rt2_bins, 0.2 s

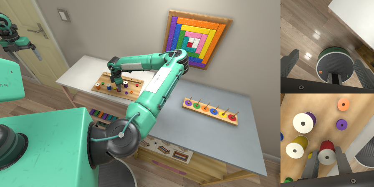R 564 -238 53, 0 1 -100, -97 -25 0, 31. L 637 238 295, 0 0 -100, 0 -100 0, 110. Base. Camera -77 -271 753, 62 -13 -77, -17 -98 2

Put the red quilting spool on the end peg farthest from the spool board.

0 125 122 158 128 128 128 190 128 128 128 128 128 128 0 128 128 128
